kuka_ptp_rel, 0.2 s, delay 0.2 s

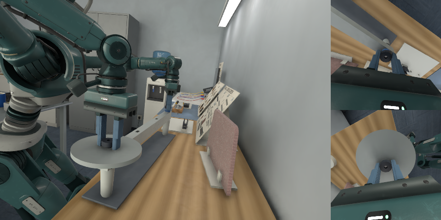R joints 30 131 -42 132 -65 65 139, 239 -435 150, 0 1 -100, -79 62 1, 30. L joints 95 0 -88 57 -87 95 -137, 535 -34 150, 0 0 -100, 25 97 0, 30. Torso joints 351. Base. Camera 210 -868 337, 34 91 -22, 94 -33 11

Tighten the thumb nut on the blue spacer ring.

R: PTP_REL {A1 -0.39, A2 0.21, A3 0.12, A4 -0.08, A5 0.25, A6 -0.26, A7 2.26}
R: GRIP(25.3)
L: PTP_REL {A1 0.09, A2 -0.25, A3 -0.16, A4 -0.13, A5 -0.15, A6 0.18, A7 -2.59}
L: GRIP(24.8)
